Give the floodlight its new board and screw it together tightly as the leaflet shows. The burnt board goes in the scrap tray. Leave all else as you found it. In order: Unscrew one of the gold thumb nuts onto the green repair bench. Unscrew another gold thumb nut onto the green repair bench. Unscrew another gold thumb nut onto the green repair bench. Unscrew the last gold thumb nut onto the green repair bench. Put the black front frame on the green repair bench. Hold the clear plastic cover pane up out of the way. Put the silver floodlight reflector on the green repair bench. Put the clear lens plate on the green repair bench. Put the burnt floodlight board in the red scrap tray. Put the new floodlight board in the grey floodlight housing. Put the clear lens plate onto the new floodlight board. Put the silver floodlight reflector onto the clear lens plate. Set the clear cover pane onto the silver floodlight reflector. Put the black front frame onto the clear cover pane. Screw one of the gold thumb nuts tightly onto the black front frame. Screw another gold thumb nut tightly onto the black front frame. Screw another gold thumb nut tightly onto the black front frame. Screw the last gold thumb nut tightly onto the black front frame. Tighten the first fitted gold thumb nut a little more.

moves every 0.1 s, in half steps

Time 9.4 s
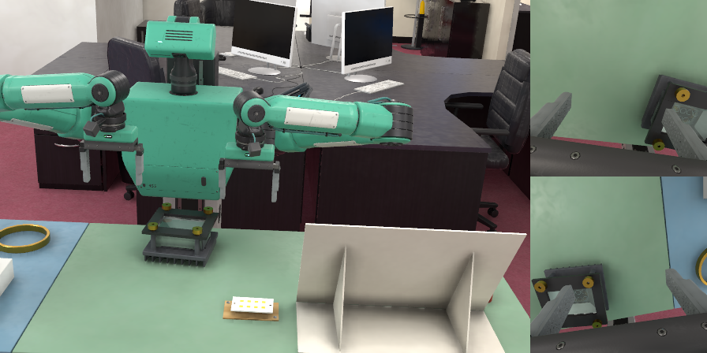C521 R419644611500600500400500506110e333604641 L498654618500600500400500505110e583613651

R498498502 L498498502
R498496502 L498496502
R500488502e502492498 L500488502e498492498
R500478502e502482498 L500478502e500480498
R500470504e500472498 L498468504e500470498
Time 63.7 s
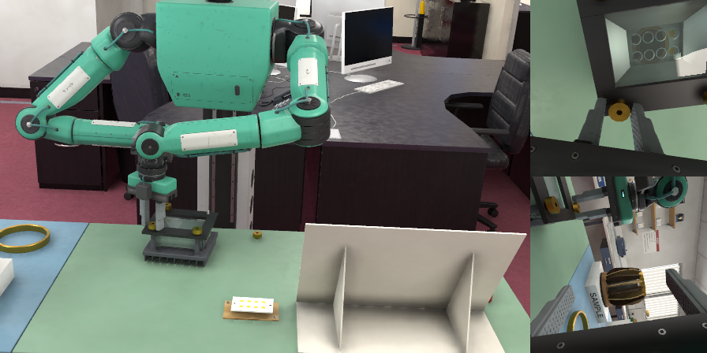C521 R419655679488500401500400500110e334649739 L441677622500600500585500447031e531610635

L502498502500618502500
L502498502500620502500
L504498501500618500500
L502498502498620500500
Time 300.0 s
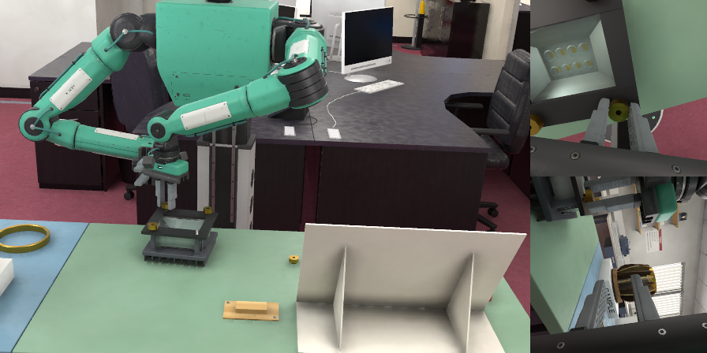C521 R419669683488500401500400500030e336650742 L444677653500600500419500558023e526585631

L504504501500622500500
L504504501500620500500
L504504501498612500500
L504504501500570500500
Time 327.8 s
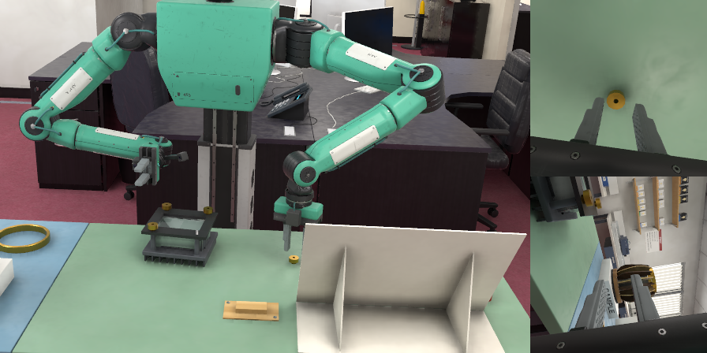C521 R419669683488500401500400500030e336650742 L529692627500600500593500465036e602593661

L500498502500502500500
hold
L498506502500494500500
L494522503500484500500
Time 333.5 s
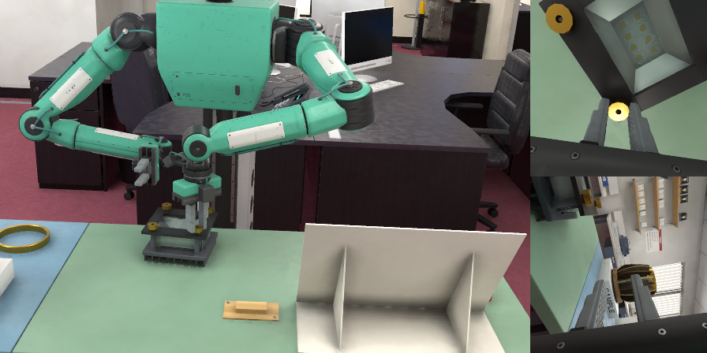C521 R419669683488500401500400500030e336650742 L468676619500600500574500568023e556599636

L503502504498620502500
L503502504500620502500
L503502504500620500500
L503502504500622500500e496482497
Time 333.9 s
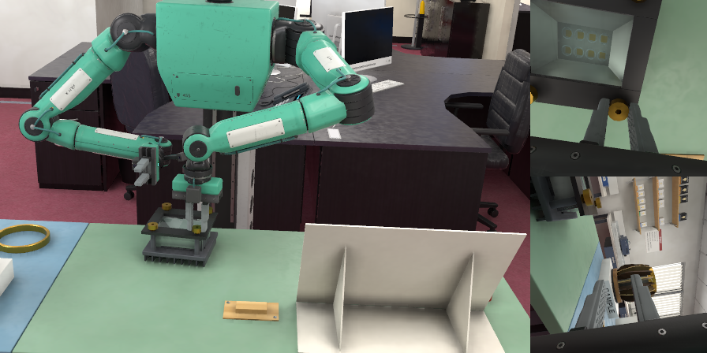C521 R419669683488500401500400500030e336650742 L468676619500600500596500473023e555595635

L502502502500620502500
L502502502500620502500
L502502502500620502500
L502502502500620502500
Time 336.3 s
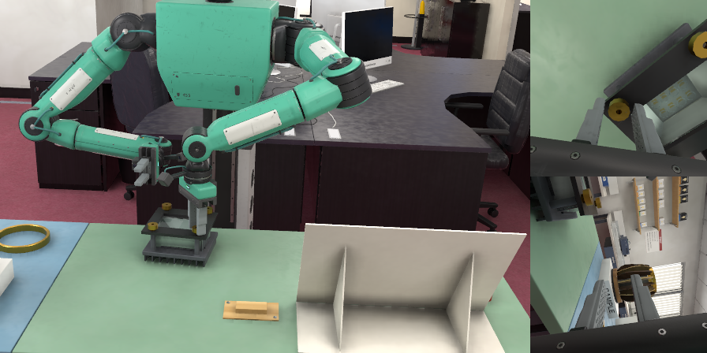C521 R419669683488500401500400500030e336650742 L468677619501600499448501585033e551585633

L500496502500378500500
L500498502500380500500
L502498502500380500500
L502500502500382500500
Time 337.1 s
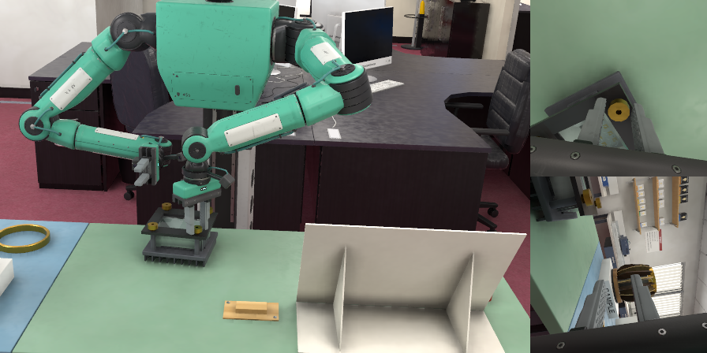C521 R419669683488500401500400500030e336650742 L468677619501600501429501430031e553590634

L502498502500380500500e504508501
L503500504500380500500
L500498502500382500500
L500498502500382500500
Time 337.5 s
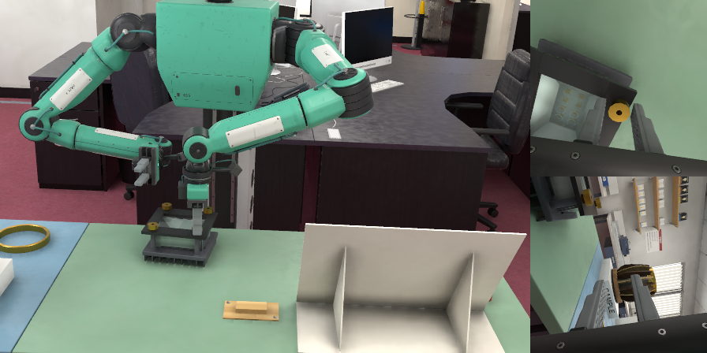C521 R419669683488500401500400500030e336650742 L468677619500600501521501402031e554592634

L502498502498380498500
L502500502500380498500e502508502
L500498502500380500500
L500498502500382500500
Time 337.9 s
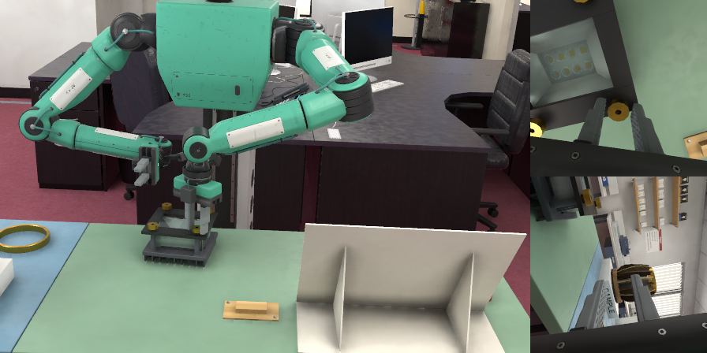C521 R419669683488500401500400500030e336650742 L468677619500600500589500455031e555594635

L502498502500380500500
L502498502500380500500
L500498502500380500500e500512502
L500500502500380500500
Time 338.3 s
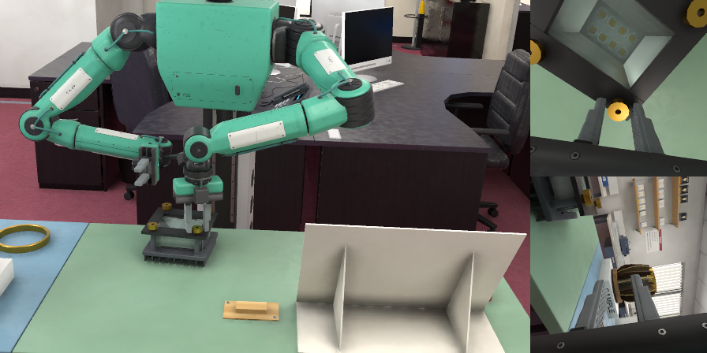C521 R419669683488500401500400500030e336650742 L468677619499600500591501542031e556598636

L500498502500390498469
L503498504500430498500
hold
hold
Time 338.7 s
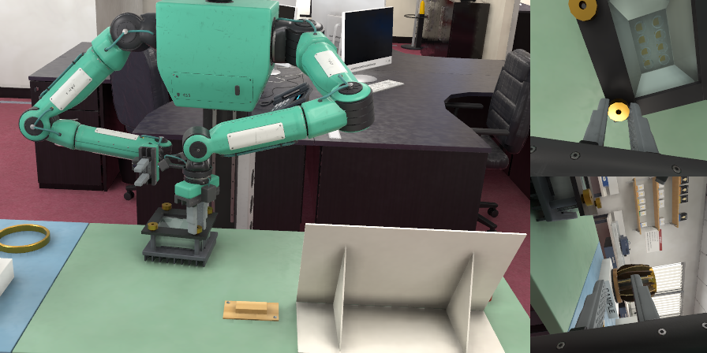C521 R419669683488500401500400500030e336650742 L468677619500600499556500583024e556600636

L500498502500508500500
L500498502500550500500
L500498502500596502500
L500498502500616500500e495478495
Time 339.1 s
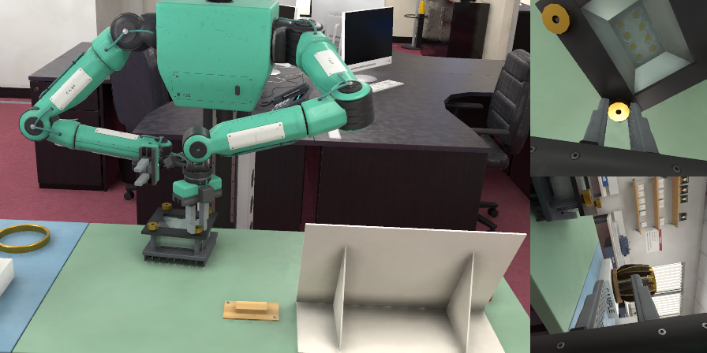C521 R419669683488500401500400500030e336650742 L468677619500600500582500557024e556599636

L502498502500620500500
L502498502500620502500
L502498502500618500500
L502498502500620500500
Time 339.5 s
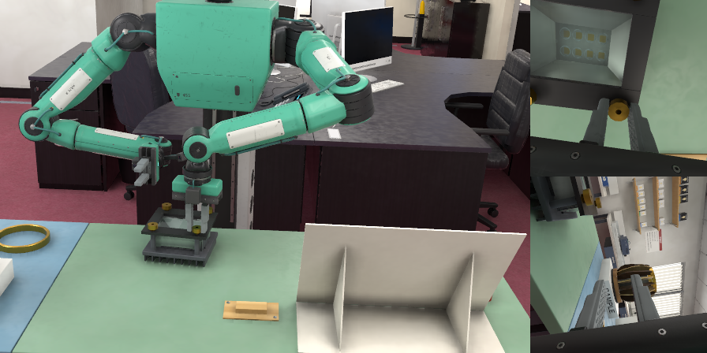C521 R419669683488500401500400500030e336650742 L468677619500600500596500472024e555595635

L502498502500620502500e496484497
L502498502500620502500
L502498502500620502500
L502498502500620502500
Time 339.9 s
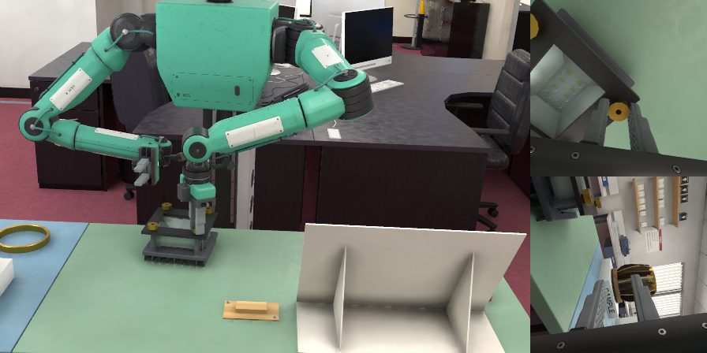C521 R419669683488500401500400500030e336650742 L468677619500600500537500407024e554592634

L502498502500620502500e492488497
L502498502500620500500
L502498502500618500500
L502498502500618500500
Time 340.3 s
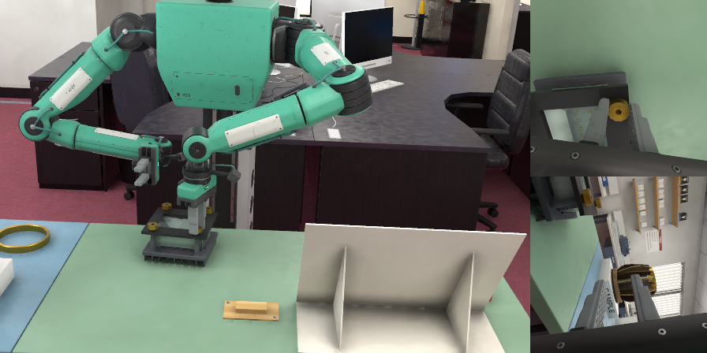C521 R419669683488500401500400500030e336650742 L468677619500600500461500408024e553590634

L502498502500620500500
L502498502500620500500e492486497
L502498502500620500500
L502498502500620500500
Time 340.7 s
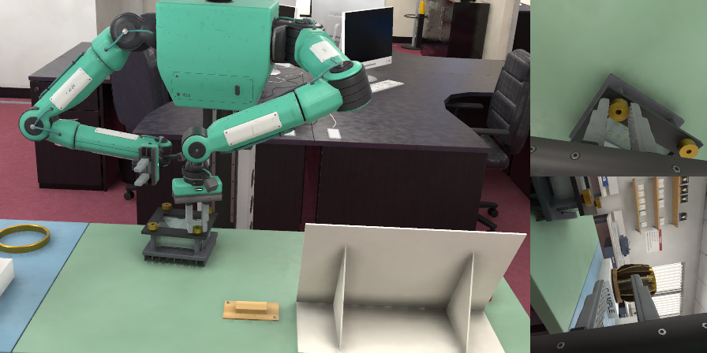C521 R419669683488500401500400500030e336650742 L468677619501600500401501484024e552587633

L502498502500620500500
L502498502500620500500
L502498502500614500500
L502498502500570500500e496490499
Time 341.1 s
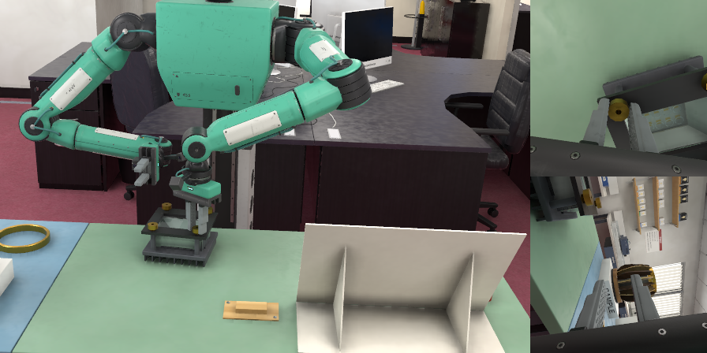C521 R419669683488500401500400500030e336650742 L468677619501600500424501565024e551586633

L502498502500526500500
hold
hold
L502498502500450500510
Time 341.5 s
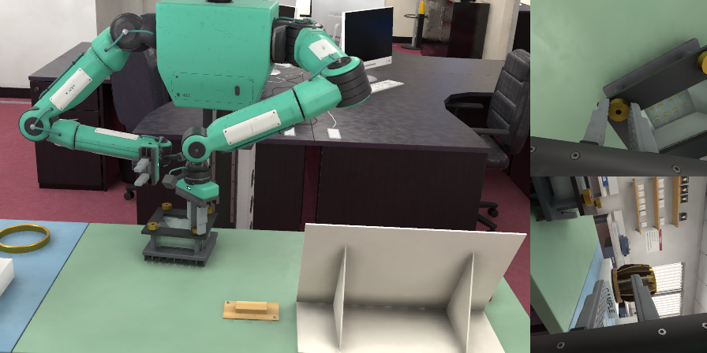C521 R419669683488500401500400500030e336650742 L468677619501600499433501574024e551585633

L502498502500400500507
L502498502500382500500
L502498502500380500500
L502500502500380500500e504508501
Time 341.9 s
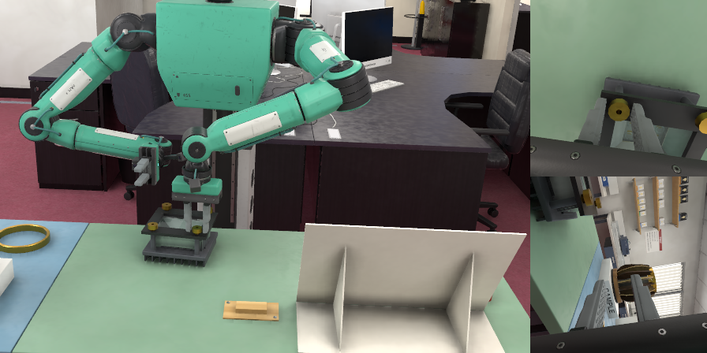C521 R419669683488500401500400500030e336650742 L468677619501600500400501502031e552587633

L500500502500380500500
L501498504500380500500
L501498504500382500500
L502498502498380500500
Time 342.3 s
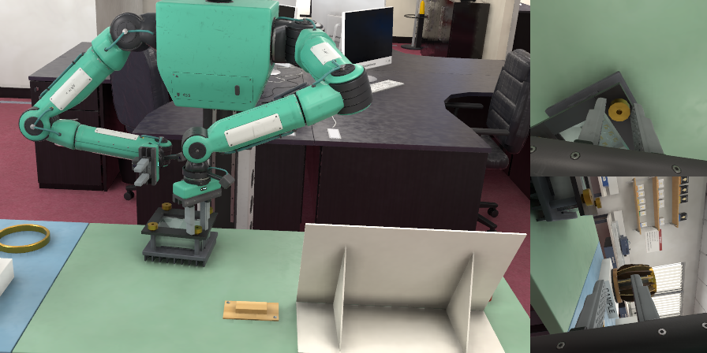C521 R419669683488500401500400500030e336650742 L468677619501600501436501423031e553589634

L502498502500380500500e504506501
L500498502500380500500
L500498502500380500500
L502500502500380500500
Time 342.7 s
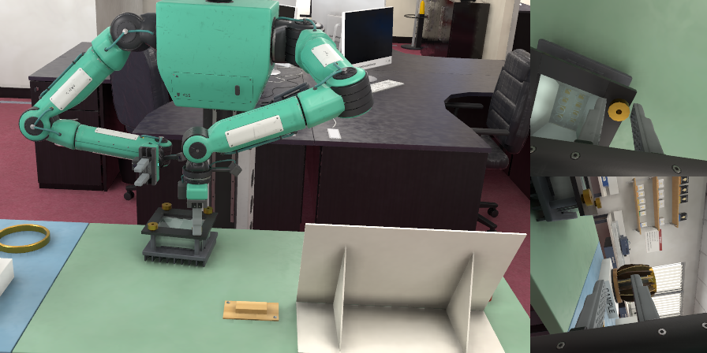C521 R419669683488500401500400500030e336650742 L468677619500600501521501402031e554591634

L502498502500380500500
L500498502500380500500e502510502
L500500502500382500500
L500498502500382498500
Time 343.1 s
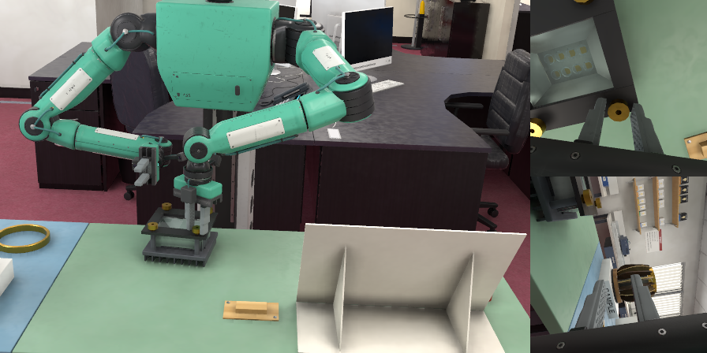C521 R419669683488500401500400500030e336650742 L468677619499600500584501446031e555594635

L502498502500380498500
L502498502500380500500
L500498502500380500500e500512502
L500498502500382500500
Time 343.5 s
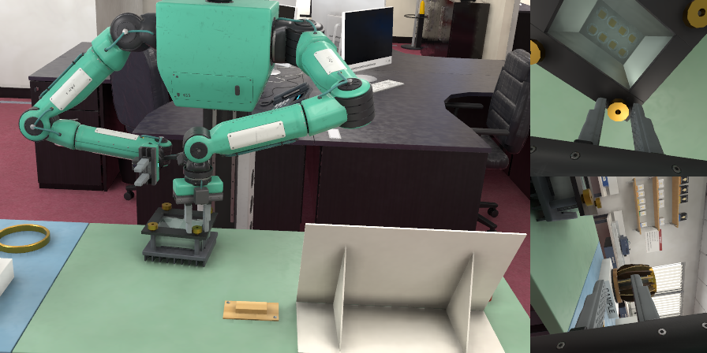C521 R419669683488500401500400500030e336650742 L468677619500600500591500542031e556598636

L500498502500390500469
L503500504500430500500
L502500502500474500500
hold
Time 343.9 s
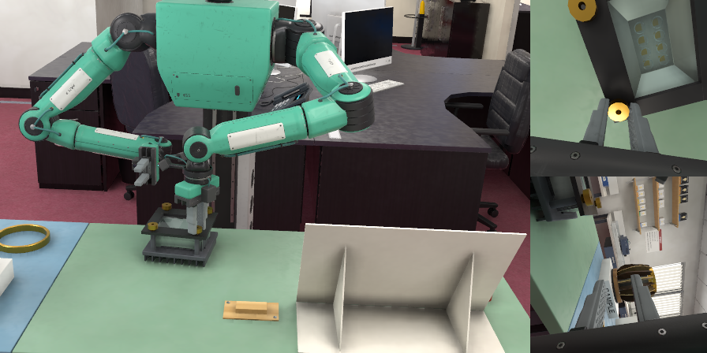C521 R419669683488500401500400500030e336650742 L468677619500600500557501583024e556600636

L502500502500508500500
L502500502500550500500
L502500502500594500500
L502500502500616500500e493480495
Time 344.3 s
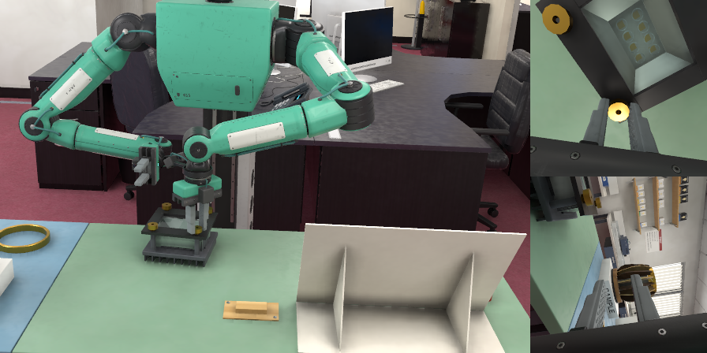C521 R419669683488500401500400500030e336650742 L468677619500600500582500557024e556599636

L502500502500620500500
L502500502498620500500
L502500502498620500500
L502500502500620500500
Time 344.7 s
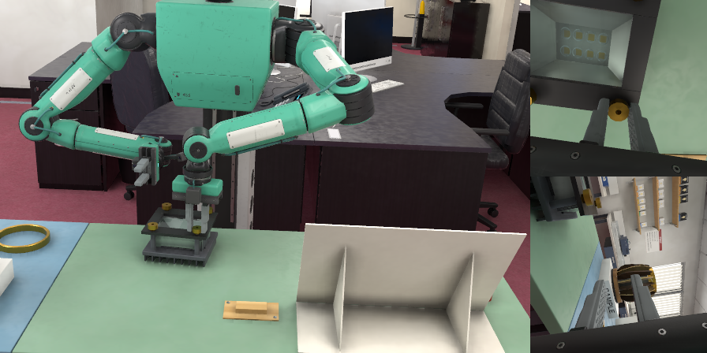C521 R419669683488500401500400500030e336650742 L468677619500600500596500472024e555595635

L502500502500620500500e496484497
L502500502500622500500
L502500502500620502500
L502500502500620502500
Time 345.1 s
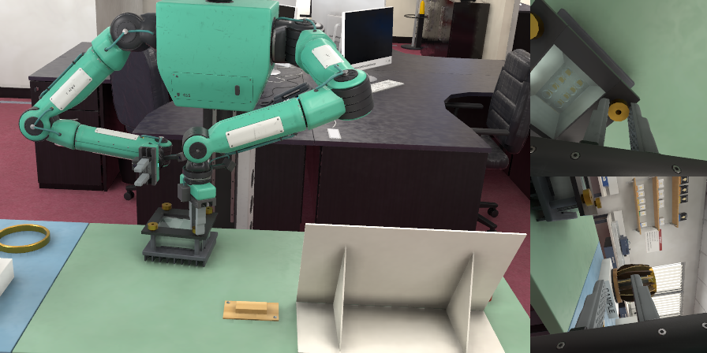C521 R419669683488500401500400500030e336650742 L468677619500600500538500407024e554592634

L502500502500620500500e494486497
L502500502500620500500
L502500502500620500500
L502500502500618500500
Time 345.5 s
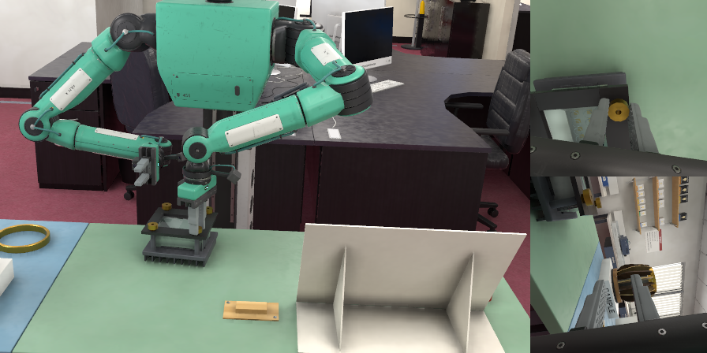C521 R419669683488500401500400500030e336650742 L468677619500600500461501408024e553590634

L503500504500620500500e492486497
L503500504500620500500
L503500504500620500500
L503500504500620502500
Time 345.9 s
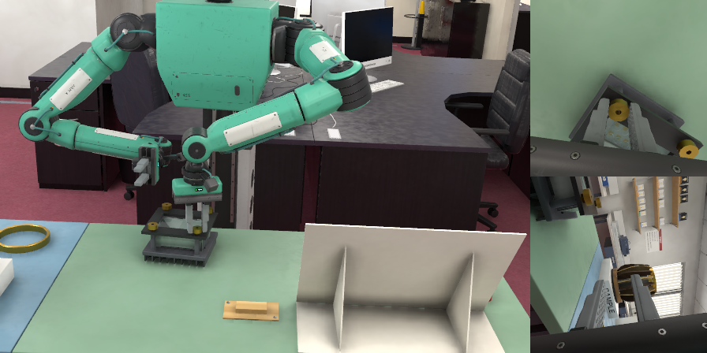C521 R419669683488500401500400500030e336650742 L468677619501600500404501473024e552587633

L503500504500618502500
L503500504500620500500
L503500504500620500500e496488499
L502500502500620500500
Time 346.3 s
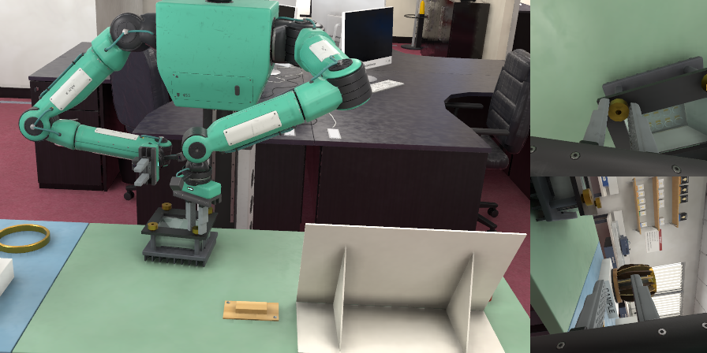C521 R419669683488500401500400500030e336650742 L468677619500600500425500566024e551585633

L502500502500612500500
L504500501500568500500
L504500501500526500500
hold
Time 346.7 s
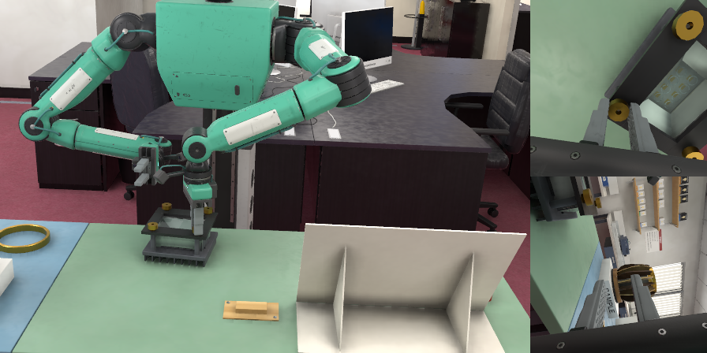C521 R419669683488500401500400500030e336650742 L468677619500600500470500595024e551585633

hold
L504500501500450500510
L504500501500400500508
L502500502500380500500e500504500
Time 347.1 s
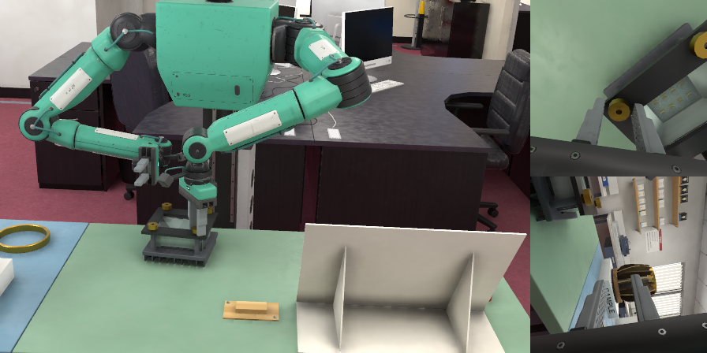C521 R419669683488500401500400500030e336650742 L469677619500600500439500579031e551586633

L500496502500380500500
L500496502500380500500
L501498504500382500500
L500498502500380500500
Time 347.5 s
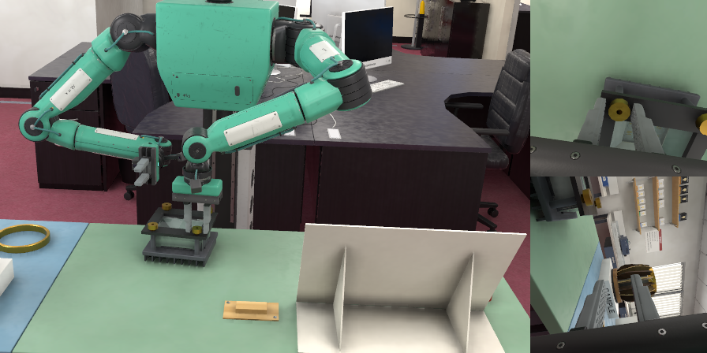C521 R419669683488500401500400500030e336650742 L468677619501600500400501501032e552587633

L502498502500380500500
L502500502500380500500e504506501
L500500502500380500500
L500498502500380500500
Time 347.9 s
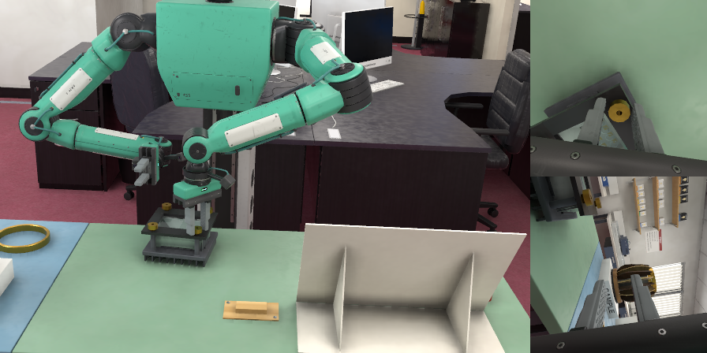C521 R419669683488500401500400500030e336650742 L468677619500600501437501422032e552589634

L500498502500382500500
L502498502500382500500
L502498502500380500500
L502498502500380500500e502510502
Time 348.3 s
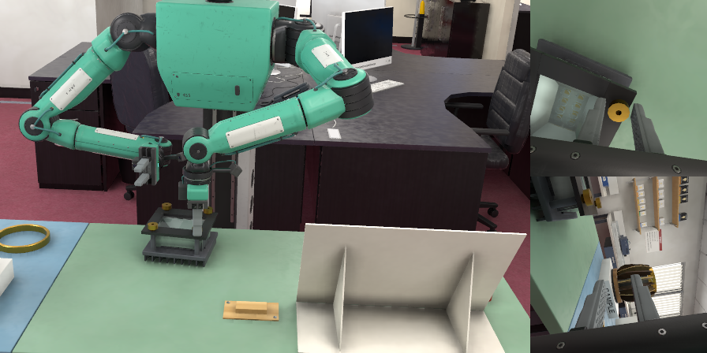C521 R419669683488500401500400500030e336650742 L468677619500600501521501402032e554592634

L500498502500382500500
L500498502500382498500
L500500502500380498500
L500498502500380500500e500512502
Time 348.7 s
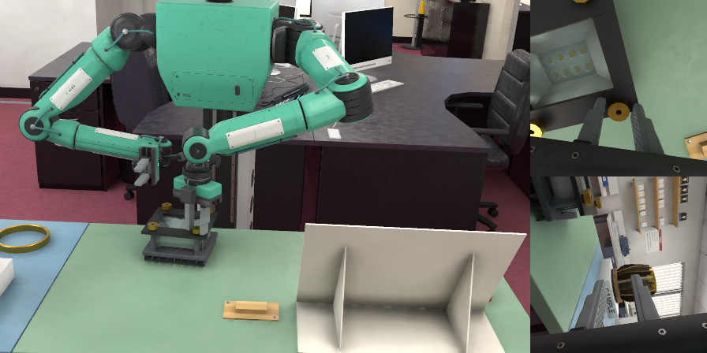C521 R419669683488500401500400500030e336650742 L468677619500600501589500455032e554595635

L502498502500380500500
L502498502500380500500
L503500504500380500500
L500498502500380498500e500512502
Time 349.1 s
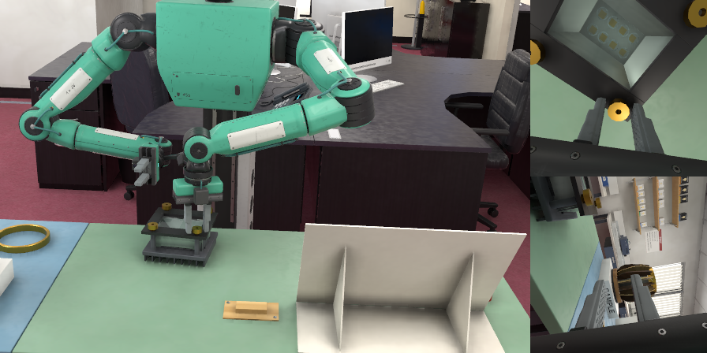C521 R419669683488500401500400500030e336650742 L468677619499600500591501542032e556598636

L500498502500390498469
L500498502500430500500
L503500504500474500500
hold
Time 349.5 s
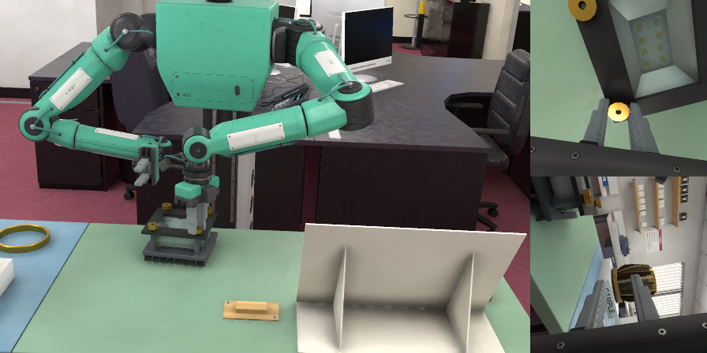C521 R419669683488500401500400500030e336650742 L468677619500600500556500583024e556600636

L502500502500510500500
L502500502500550500500
L502500502500594500500
L502500502500616500500
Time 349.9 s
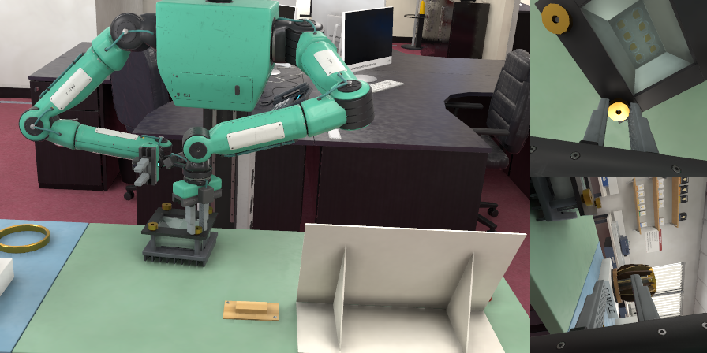C521 R419669683488500401500400500030e336650742 L468677619500600500582500557024e555598636

L502500502500620502500e497482496
L502500502500620502500
L502500502500620502500
L502500502498620502500
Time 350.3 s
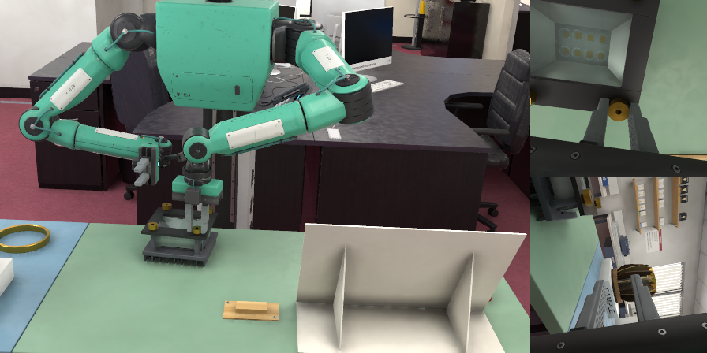C521 R419669683488500401500400500030e336650742 L468677619500600500596500472024e555595635

L502500502500620502500e496484497
L502500502500620502500
L502500502500620500500
L502500502500620500500
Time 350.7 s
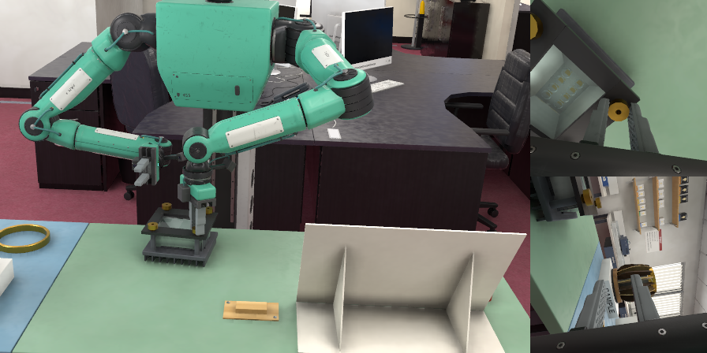C521 R419669683488500401500400500030e336650742 L468677619500600500537500407024e554592634

L502500502500618502500
L502500502500620500500e492488497
L502500502500622500500
L502500502500620500500
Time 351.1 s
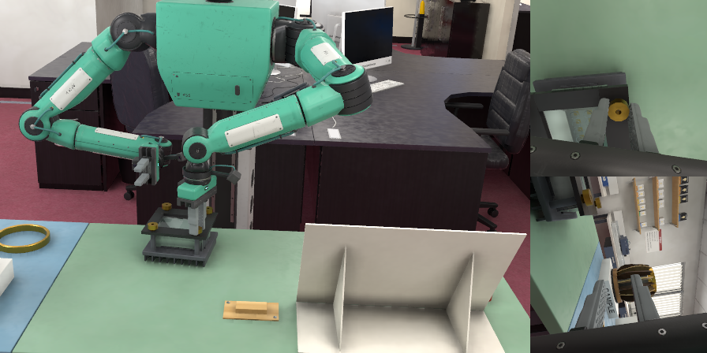C521 R419669683488500401500400500030e336650742 L468677619500600500461500408024e553589634

L503500504500620500500
L503500504500618500500
L503500504500618500500e492486497
L503500504500620500500
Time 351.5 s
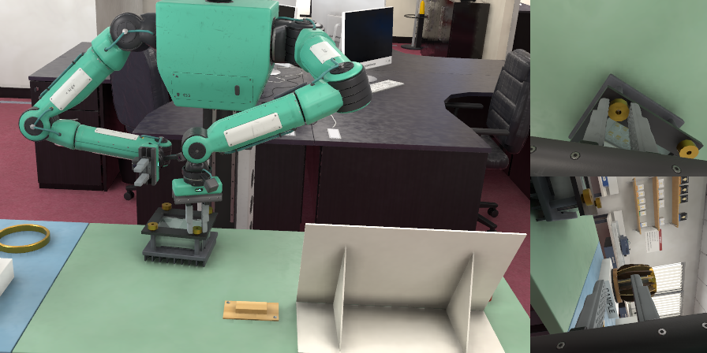C521 R419669683488500401500400500030e336650742 L468677619501600500401501483024e552587633

L503500504500622500500
L503500504500620500500
L502500502500610500500
L502500502500570500500
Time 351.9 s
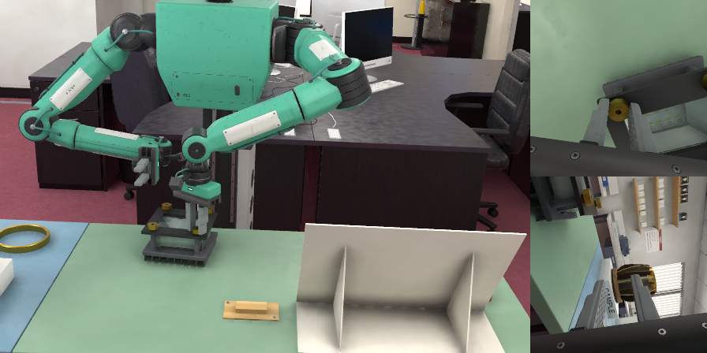C521 R419669683488500401500400500030e336650742 L468677619501600500425501566024e551586633

L502500502500526500500
hold
hold
L502500502500448500510
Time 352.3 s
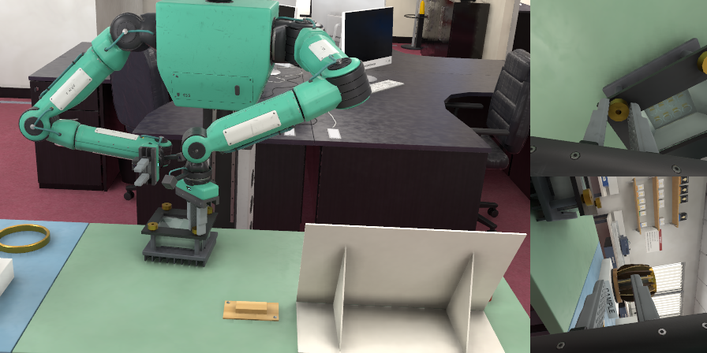C521 R419669683488500401500400500030e336650742 L468677619501600499433501574024e551585633

L503500504500398500507e500502500
L503500504500380500500
L500496502500380500500
L502498502500380500500
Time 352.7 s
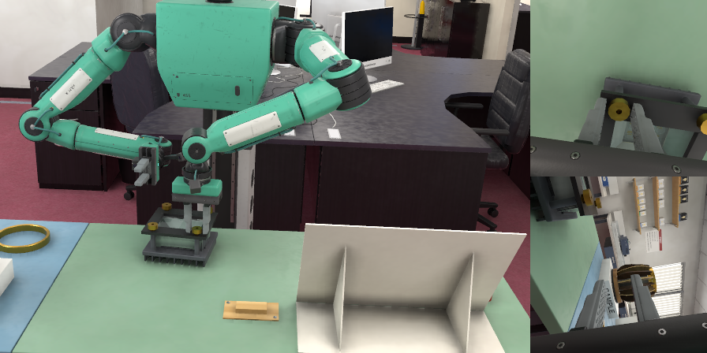C521 R419669683488500401500400500030e336650742 L468677619501600500400501502031e551587633

L502498500500380500500
L502498502500380500500
L500498502500380500500e504506501
L500498502498380500500
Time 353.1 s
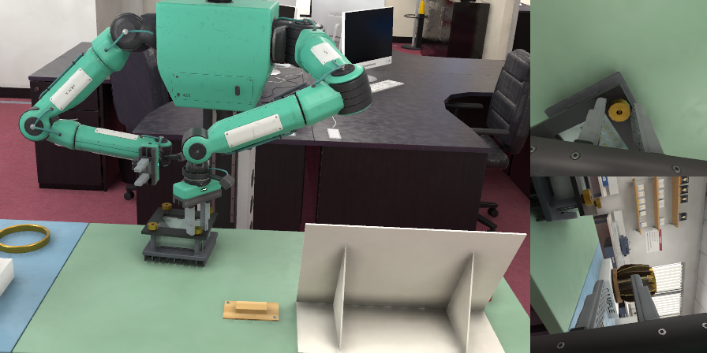C521 R419669683488500401500400500030e336650742 L468677619501600501428501430031e552589634

L500498502498380500500
L502500502500380500500
L502498502500382500500
L502498502500382500500e502510502
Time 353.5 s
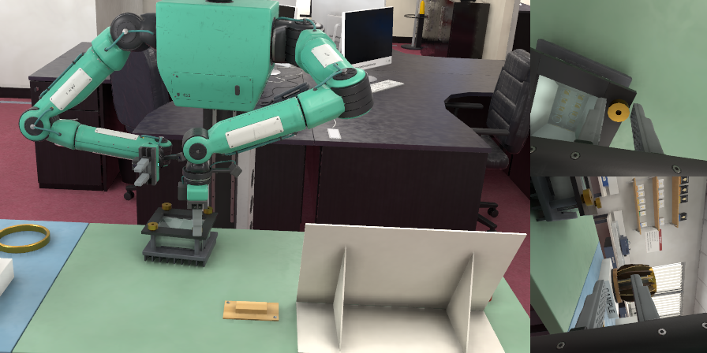C521 R419669683488500401500400500030e336650742 L468677619500600501521500402031e554592634

L500498502500380500500
L500498502500380500500
L500500502500380500500
L502500502500380500500e502510502
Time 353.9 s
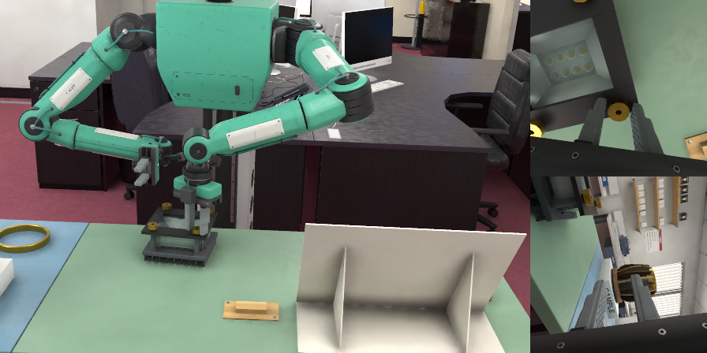C521 R419669683488500401500400500030e336650742 L468677619500600500589501455031e555595635

L502498502500380500500
L500498502500380500500
L501498504500380500500
L500498502500380498500
